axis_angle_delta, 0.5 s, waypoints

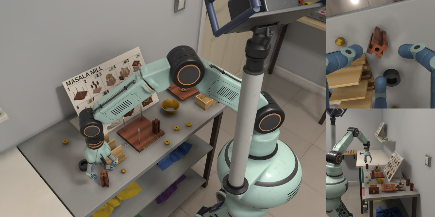R 321 502 105, 1 -1 -100, 66 75 0, 56, tips 0 -36 146, 31 18 147, -31 18 147. Base. Camera -310 814 1049, 51 -52 -68, -70 -71 2

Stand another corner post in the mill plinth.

position: -0.7 -0.3 -2.2; rotation: 0.77 0.63 0.09 0.5; gripper: 4.7; thumb: 0.0 0.5 0.0; index: -0.4 -0.3 -0.1; middle: 0.4 -0.2 -0.1
